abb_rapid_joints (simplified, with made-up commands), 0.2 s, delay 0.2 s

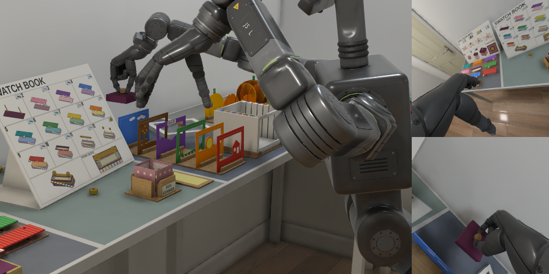R joints 103 55 -76 56 73 -69 15, 661 -509 960, 1 0 -100, 97 -25 1, 4, tips 15 34 124, 15 61 125, 6 44 67, -10 40 59, -21 39 53. L joints 129 68 -72 117 93 -102 49, 410 293 1111, 0 0 -100, -100 0 0, 96, tips 15 12 123, 21 -106 124, 4 -106 125, -13 -107 122, -28 -104 102. Torso joints 185. Base. Camera 270 1505 1384, 7 -96 -27, -100 -7 2
T_ROB_R: MoveAbsJ [103.4,54.6,-76.1,55.7,72.5,-69.4,15.2], v10, fine, tool0;
T_ROB_R: g_MoveTo 3.8;
T_ROB_R: Set_thumb [15.2,33.8,124.4];
T_ROB_R: Set_index [15.4,61.2,125.4];
T_ROB_R: Set_middle [6.3,44.0,67.3];
T_ROB_R: Set_ring [-9.7,39.6,59.2];
T_ROB_R: Set_little [-21.1,39.1,53.5];
T_ROB_L: MoveAbsJ [129.1,67.9,-71.7,117.3,93.1,-101.7,49.3], v10, fine, tool0;
T_ROB_L: g_MoveTo 96.0;
T_ROB_L: Set_thumb [15.1,12.0,123.1];
T_ROB_L: Set_index [21.1,-105.7,124.2];
T_ROB_L: Set_middle [4.0,-106.2,125.3];
T_ROB_L: Set_ring [-12.5,-106.9,121.5];
T_ROB_L: Set_little [-28.1,-104.4,102.2];
Set_torso [185.2];
Set_base [0.0,0.0,0.0];

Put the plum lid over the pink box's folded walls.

T_ROB_R: MoveAbsJ [104.8,63.9,-76.7,86.6,69.1,-78.5,36.8], v800, fine, tool0;
T_ROB_R: g_MoveTo 0.0;
T_ROB_R: Set_thumb [16.2,45.4,120.8];
T_ROB_R: Set_index [17.1,51.0,121.9];
T_ROB_R: Set_middle [6.3,44.1,64.0];
T_ROB_R: Set_ring [-9.6,40.8,56.4];
T_ROB_R: Set_little [-21.0,40.1,51.8];
T_ROB_L: MoveAbsJ [128.8,68.0,-71.9,117.5,92.9,-101.4,49.3], v10, fine, tool0;
Set_torso [186.9];
Set_base [0.3,0.1,0.0];
